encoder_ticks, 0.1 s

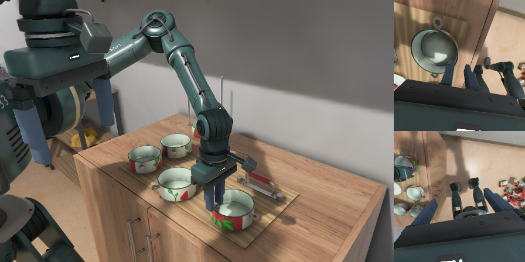R joints 130 12 -91 89 -50 98 -100, 352 17 383, 0 0 -100, 0 -100 0, 110. L joints -53 138 30 104 113 -54 20, 449 285 90, -1 0 -100, -34 -94 0, 24. Torso joints 363. Base. Camera 656 -242 553, -38 82 -43, 91 41 -3
3532,2179,1018,3056,1475,3161,908,110,1448,3615,2386,3234,3336,1428,2272,24,363,0,0,2048

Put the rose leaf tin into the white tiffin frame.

3531,2179,1018,3057,1475,3161,908,110,1440,3620,2385,3230,3334,1439,2273,24,363,0,0,2048
